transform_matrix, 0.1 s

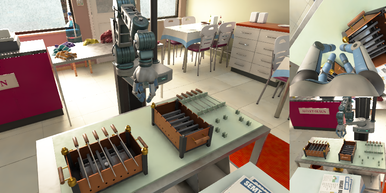R 469 -198 186, 0 -1 -100, 100 5 0, 24, tips 0 -21 158, 21 0 158, 0 21 157, -21 0 157. Base. Camera 1155 -561 623, -78 40 -49, 48 88 -3
matrix: -0.049 0.999 0.001 0.469 0.999 0.049 -0.014 -0.198 -0.014 0.000 -1.000 0.186; gripper: 0.024; thumb: 0.000 -0.021 0.158; index: 0.021 0.000 0.158; middle: 0.000 0.021 0.157; ring: -0.021 0.000 0.157
base: 0.000 0.000 0.000

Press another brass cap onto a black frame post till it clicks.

matrix: -0.119 0.993 0.000 0.467 0.992 0.119 -0.031 -0.258 -0.031 -0.004 -1.000 0.189; thumb: 0.000 -0.022 0.158; middle: 0.000 0.021 0.158; ring: -0.021 0.000 0.158
